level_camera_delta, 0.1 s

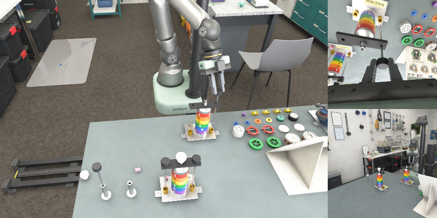R 207 542 719, 20 88 -43, 90 0 43, 25. Camera 789, 0 66 75, 100 0 0

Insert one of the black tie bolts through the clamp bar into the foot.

R499527500500500500475
